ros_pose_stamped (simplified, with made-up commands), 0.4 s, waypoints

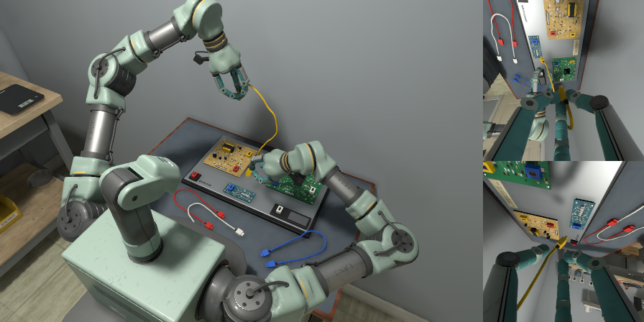R 468 -30 1012, 16 71 -69, -93 34 13, 18, tips 0 -34 147, 8 4 147, -7 4 147. L 526 63 1236, 18 -32 -93, 88 47 1, 5, tips 0 12 148, 6 -8 146, -6 -8 146. Base. Camera -172 -312 1744, 63 33 -71, 47 -88 1
right_pose: {position: {x: 0.4683, y: -0.0296, z: 1.0118}, orientation: {x: -0.507, y: 0.766, z: 0.273, w: 0.285}}
right_gripper: {position: 0.0175}
right_thumb: {thumb_x: 0.0000, thumb_y: -0.0338, thumb_z: 0.1471}
right_index: {index_x: 0.0077, index_y: 0.0041, index_z: 0.1466}
right_middle: {middle_x: -0.0070, middle_y: 0.0036, middle_z: 0.1469}
left_pose: {position: {x: 0.5258, y: 0.0626, z: 1.2361}, orientation: {x: 0.504, y: 0.843, z: -0.094, w: 0.164}}
left_gripper: {position: 0.0054}
left_thumb: {thumb_x: 0.0000, thumb_y: 0.0118, thumb_z: 0.1478}
left_index: {index_x: 0.0065, index_y: -0.0081, index_z: 0.1462}
left_middle: {middle_x: -0.0056, middle_y: -0.0081, middle_z: 0.1459}
base: {forward: 0.0000, left: 0.0000, turn_left: 0.000}

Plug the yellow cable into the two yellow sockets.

right_pose: {position: {x: 0.5035, y: -0.0257, z: 1.0094}, orientation: {x: -0.561, y: 0.722, z: 0.296, w: 0.275}}
right_gripper: {position: 0.0167}
right_thumb: {thumb_x: 0.0000, thumb_y: -0.0341, thumb_z: 0.1471}
right_index: {index_x: 0.0070, index_y: 0.0038, index_z: 0.1467}
right_middle: {middle_x: -0.0066, middle_y: 0.0035, middle_z: 0.1468}
left_pose: {position: {x: 0.5311, y: 0.0628, z: 1.2371}, orientation: {x: 0.489, y: 0.851, z: -0.092, w: 0.168}}
left_gripper: {position: 0.0292}
left_thumb: {thumb_x: 0.0000, thumb_y: -0.0270, thumb_z: 0.1164}
left_index: {index_x: -0.0076, index_y: 0.0194, index_z: 0.1280}
left_middle: {middle_x: 0.0080, middle_y: 0.0195, middle_z: 0.1280}
base: {forward: -0.0001, left: 0.0001, turn_left: 0.000}
